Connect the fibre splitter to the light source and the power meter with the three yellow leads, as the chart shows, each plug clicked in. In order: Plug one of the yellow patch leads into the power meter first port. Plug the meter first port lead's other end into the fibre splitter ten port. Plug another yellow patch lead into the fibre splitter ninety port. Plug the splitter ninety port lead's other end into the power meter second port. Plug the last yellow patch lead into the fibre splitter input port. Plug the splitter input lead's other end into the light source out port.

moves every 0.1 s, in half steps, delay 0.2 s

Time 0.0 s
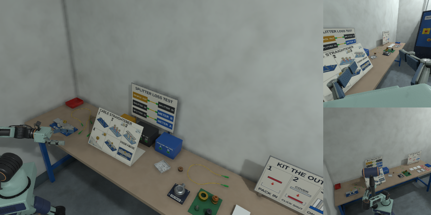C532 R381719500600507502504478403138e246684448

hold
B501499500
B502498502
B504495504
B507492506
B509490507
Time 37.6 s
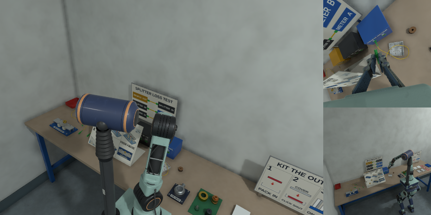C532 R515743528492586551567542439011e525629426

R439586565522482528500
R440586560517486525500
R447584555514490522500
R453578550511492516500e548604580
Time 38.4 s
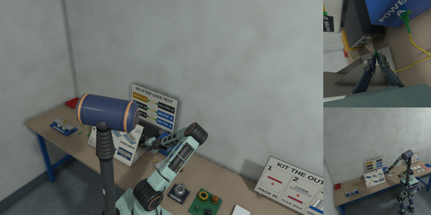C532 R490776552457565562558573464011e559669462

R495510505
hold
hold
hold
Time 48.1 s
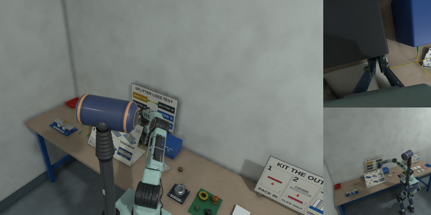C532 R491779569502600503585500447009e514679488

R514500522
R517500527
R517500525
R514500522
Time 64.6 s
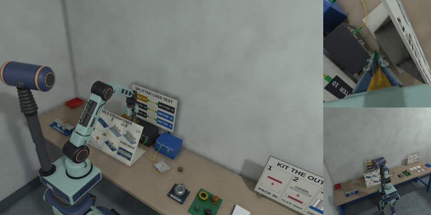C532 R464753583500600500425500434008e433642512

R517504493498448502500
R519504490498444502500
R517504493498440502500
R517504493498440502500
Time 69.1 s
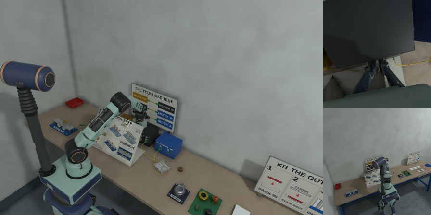C532 R481779578502600503585500447008e458656509

hold
R500500498
R499500496
hold
hold
R500500500500500500500
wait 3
R500500500500500500517
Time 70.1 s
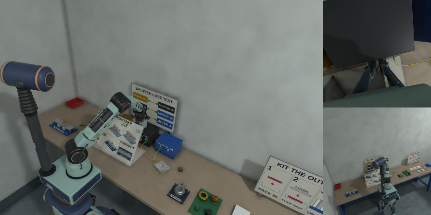C532 R481779578502600503585500447008e458656508

hold
hold
hold
hold
hold
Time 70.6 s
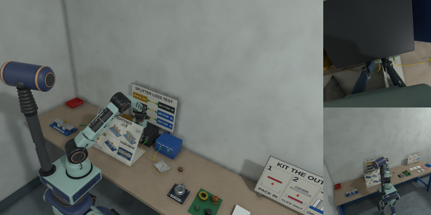C532 R481779578502600503585500447026e458656508

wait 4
R498484498
R497464496
R493432497498506500500
R488408502496516503500
R472400514496534503500
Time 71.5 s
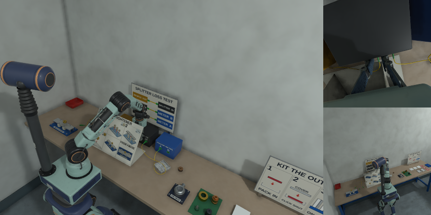C532 R480773577502600503585500447026e455652506

R456408525496552503500
R441428534496564503500
R434450537496568503508
R432464538498568502500
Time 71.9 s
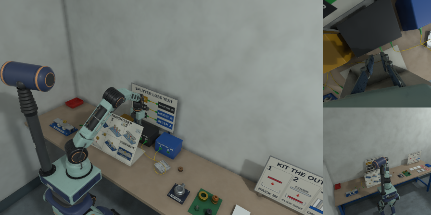C532 R473753581501600501565500424026e445645506

R428470540498568500500
R430476540500566500500
R430480540500566500500
R428484540500566500500
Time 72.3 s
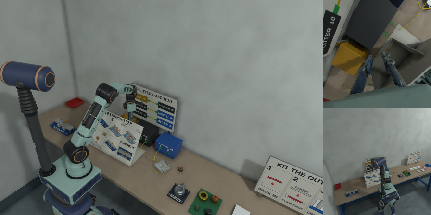C532 R458745589500600500519500402034e436643511

R426486541500566498500
R426490541498566498500
R425492543498566498500
R422496541498566498500
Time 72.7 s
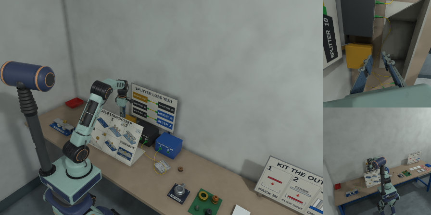C532 R442741598502600500469500405034e427643517

R422498541497566496500
R424500539497568496500
R424502539497568496500
R423504535496568499500
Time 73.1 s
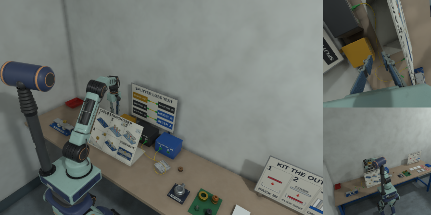C532 R425740607503600497427500431034e418647526

R423508533494568499500
R425510533494568499500
R423512531494568499500
R424514527492568500500
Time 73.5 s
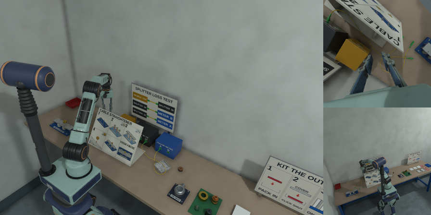C532 R408741615502600491403500476034e409655536

R423516525492568502500
R425518523492570502500
R428518520493570503500
R428522518491568506500
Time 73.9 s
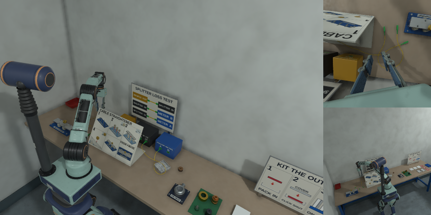C532 R392744620496599486404500528034e400666544

R428526516491568508500
R429532514494570509500
R429536512494570509500
R431544511494568511500
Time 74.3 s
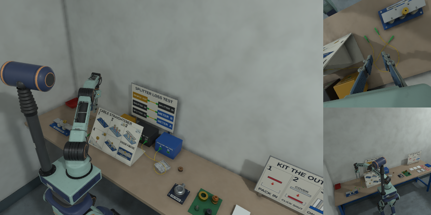C532 R376750624484598485431500572034e396672548

R431558509494568513500
R440570505497562515500
R452578505499550516500
R468576502501534514500
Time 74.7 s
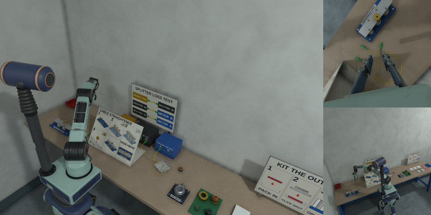C532 R360761626470595492475501597034e393672548

R484564501500518510500
R496544501501508506500
R500528500
R500512500500500502500
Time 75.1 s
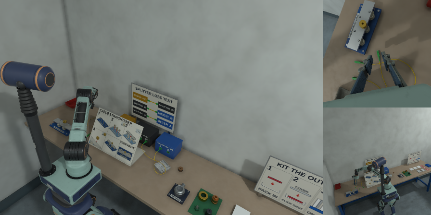C532 R354776626461592498496501600034e394675549

R500504500
hold
hold
R500508500500500500492
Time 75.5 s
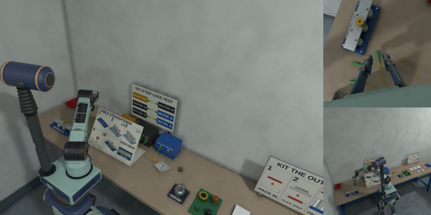C532 R354779626460591499497500600034e395676550

R498520500
R498526500500502500500
R498526500
R498524500502502500500
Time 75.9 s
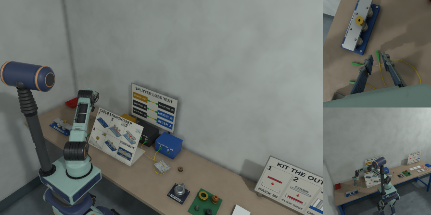C532 R354781626460591499497500600026e395677550

R498524500
R500522498500502500500
R500520500
R500514500
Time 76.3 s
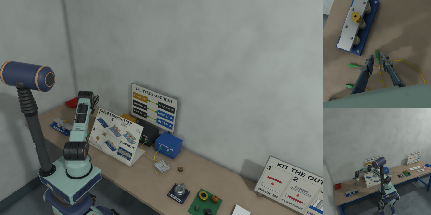C532 R354787626460591500498500600026e395679551

R500508500
R500504500
R500504500500500500474
hold
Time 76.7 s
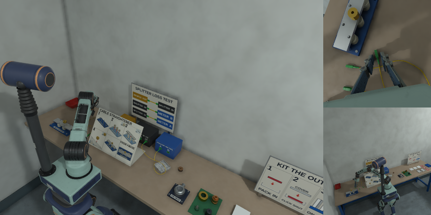C532 R354789626459591500499500600026e395681552

hold
hold
hold
hold
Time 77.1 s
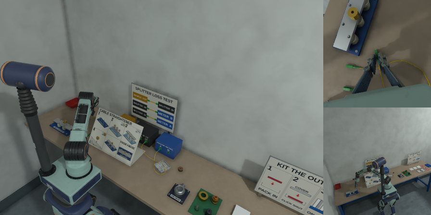C532 R354789626459591500499500600009e395681552

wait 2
R502486500
R506466499
R513432495500502500500
R524406495500506498500
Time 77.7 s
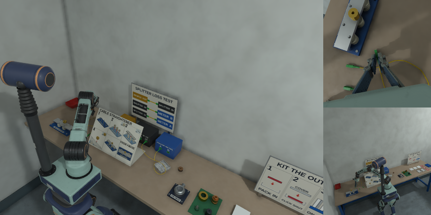C532 R354786626459591500499499600008e395678551

R540390496499512496500
R558394493497518494500
R578406491497524493500
R592418490498530490500
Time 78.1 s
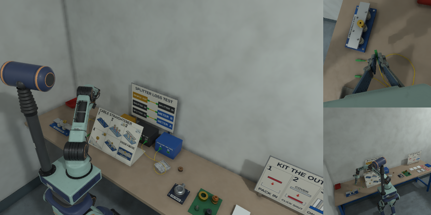C532 R363764625462592504508499600008e397664543

R608434487496532489500
R615450482496532489500
R617466475496530491500
R619474465496526491500
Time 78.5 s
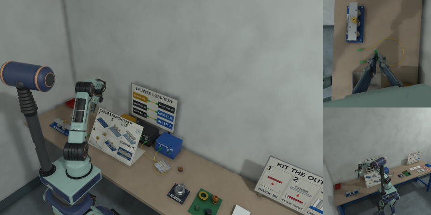C532 R385749622471595510531499595008e402652533

R620486457494522491500
R619494451495518493500
R616500445495512493500
R613502444497508494500
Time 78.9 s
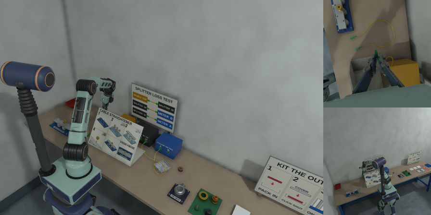C532 R411746613478597512548500588008e408645525

R613504440497506496500
R612502438497504496500
R610502436497504496500
R612502436498504498500
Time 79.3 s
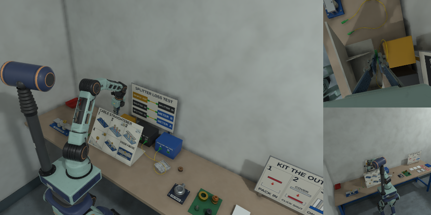C532 R436746600481598512552500586008e415642520

R611502434500506500500
R610502434500506500500
R607502433500508498500
R609504432498510498500
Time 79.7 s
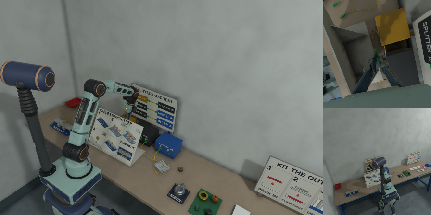C532 R460746586482598512555500583008e424641515

R609504432498514500500
R610506434500518500500
R607508433502524500500
R606510429502530500500
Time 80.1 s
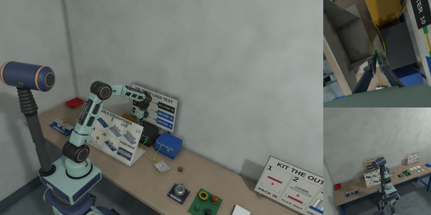C532 R484747572483598514564500577008e433643512

R602516427502540502500
R598520426502548502500
R586524426507558503500
R576526430509566502500
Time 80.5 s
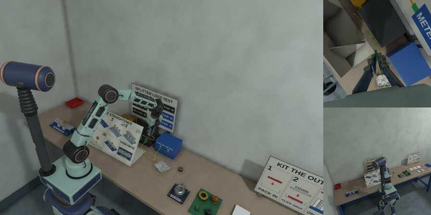C532 R506751556486597520583501556008e443646509

R559530438509568502500
R551534445508570500500
R542540451510570498500
R534544455512570498500
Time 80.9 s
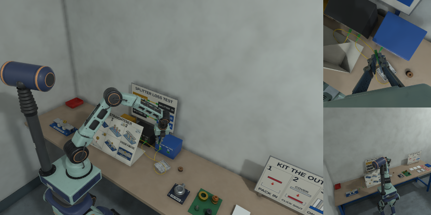C532 R520757542497595531600500508008e448646504

R528548464509564496500
R525554471507558497500
R519558482506544497500
R513558493504530497500
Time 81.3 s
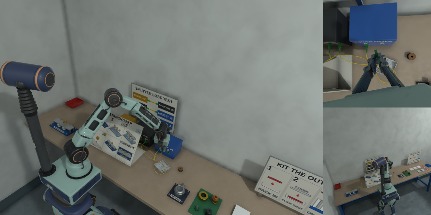C532 R527768534515592535592500460008e450647503

R509542502502516498500
R505526503
R503510504
R500504502500500500500
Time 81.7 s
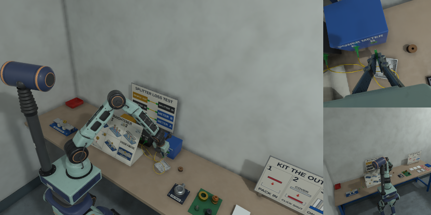C532 R529777534521592534585500447008e454650504

hold
hold
R506502511
R512502522502500500500
R513502526
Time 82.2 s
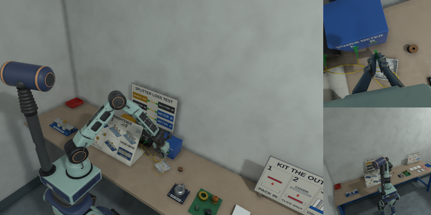C532 R529778534521591534585500447008e454651505

R512500522
R512500518
R509500517
R506500509
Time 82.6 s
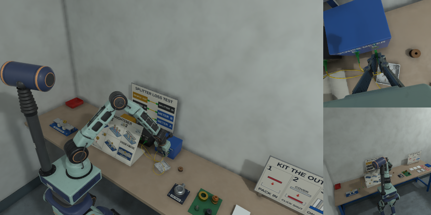C532 R532778539522591535585500447008e455653507

hold
R501500506
hold
R501500506
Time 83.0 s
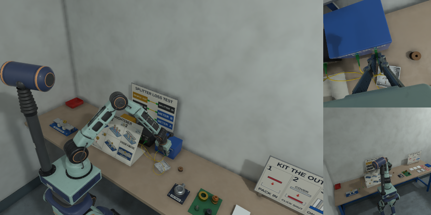C532 R533778540522591534585500447008e455654508

R507500515
R512500522
R515500528
R516500531
hold
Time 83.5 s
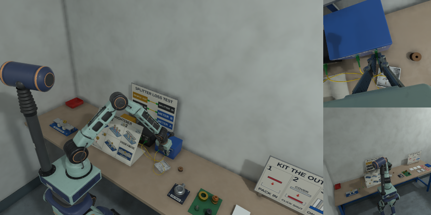C532 R534778542521592534585500447009e456655510

hold
R504500511
R499500504
R498500500504500497500
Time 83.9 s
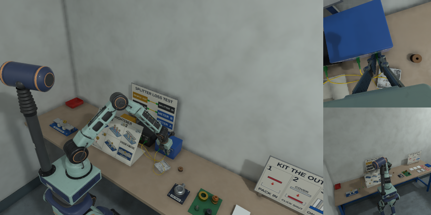C532 R535778542521592533585500447008e455655510

R495500497
hold
hold
R500500500500500500500
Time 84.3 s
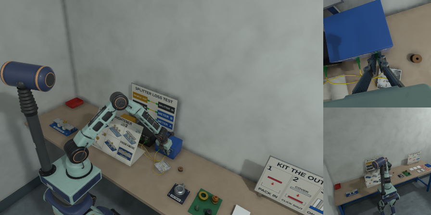C532 R535778542522591535585499447008e456654509

hold
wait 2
R500500498500500500517
hold
hold
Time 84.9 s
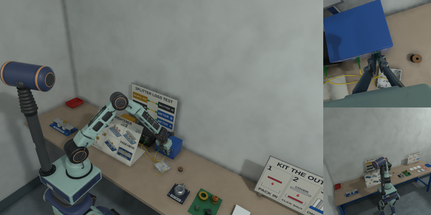C532 R535778542523591535585499447008e456655509

hold
hold
hold
R496484499
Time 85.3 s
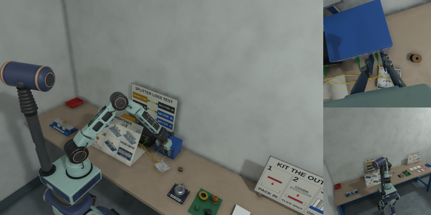C532 R535778542522591535585499447026e456654509

R491464496498498502500
R482434499495492505500
R473412509487484507500
R452404528480470510500
R433412541472458514500
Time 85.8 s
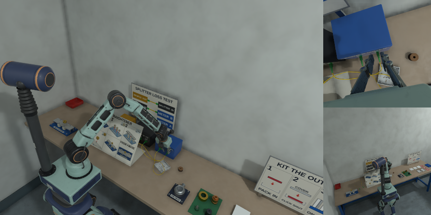C532 R532768542519592533587500450026e448649509

R420434552468450512500
R412452560469444508508
R403468566474440505500
R399476566480438502500
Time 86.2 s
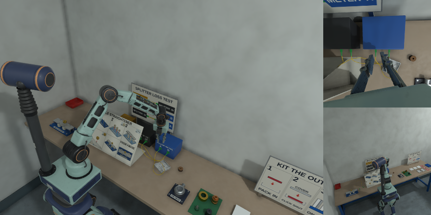C532 R517751551504598517598500480026e437646514

R397484567486436501500
R396488565490436500500
R396494565494436499500
R398496564496438499500
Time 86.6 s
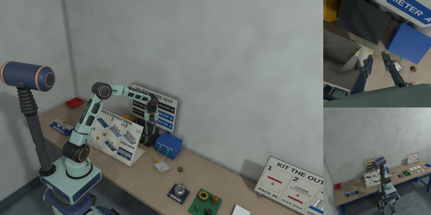C532 R495746565499600504596500527034e427643517

R398496564498436498500
R400498562498436500500
R400498562500434500500
R402500560500434500500
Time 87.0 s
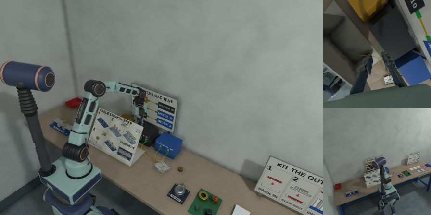C532 R473745579500600500572500569034e419642518

R402498560500432500500
R403500559500432500500
R405500557500434500500
R403500557500432500500
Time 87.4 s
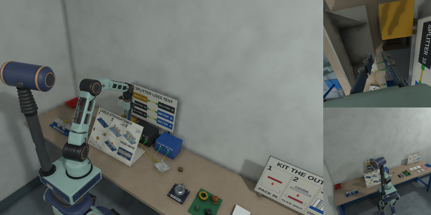C532 R451745592500600500529500596034e413642521

R403500557500432500500
R405502557500434502500
R403502555500434502500
R400504554502434502500
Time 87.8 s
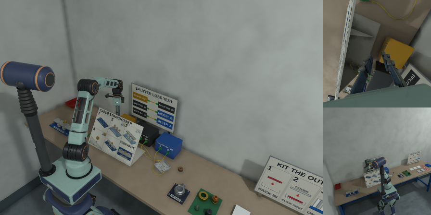C532 R430745604501600499478501598034e408646526

R394506553502434502500
R393508549502436500500
R388516534500440500500
R386526512500444502500
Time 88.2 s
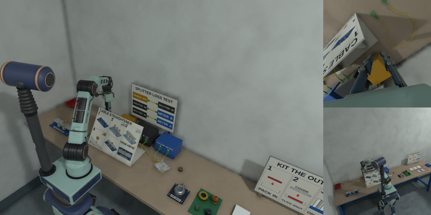C532 R408746616501600500433501575034e403652533

R394538478500454502500
R404550447502466500500
R421560426502476500500
R437568414500484502500
